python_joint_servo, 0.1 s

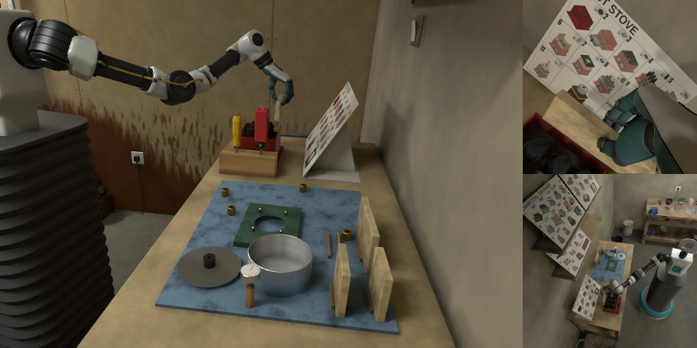R joints 58 35 55 -7 -89 46, 548 -626 219, 1 1 -100, 31 -95 -1, 11, tips 16 34 124, 21 60 125, 4 59 125, -12 57 121, -28 56 109. Torso joints 349. Base. Camera -729 -981 505, 87 28 -40, 32 -95 3
arm.servo_j([1.013, 0.603, 0.962, -0.121, -1.551, 0.796])
arm.gripper.move(0.011)
arm.move_thumb(0.016, 0.034, 0.124)
arm.move_index(0.021, 0.060, 0.125)
arm.move_middle(0.004, 0.059, 0.125)
arm.move_ring(-0.012, 0.057, 0.121)
arm.move_little(-0.028, 0.056, 0.109)
torso.move(0.349)
base.move(0.000, 0.000, 0.000)

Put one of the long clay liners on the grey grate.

arm.servo_j([1.031, 0.558, 0.910, -0.181, -1.537, 0.847])
arm.gripper.move(0.000)
arm.move_thumb(0.016, 0.056, 0.116)
arm.move_index(0.020, 0.047, 0.121)
arm.move_middle(0.004, 0.054, 0.123)
arm.move_ring(-0.012, 0.053, 0.120)
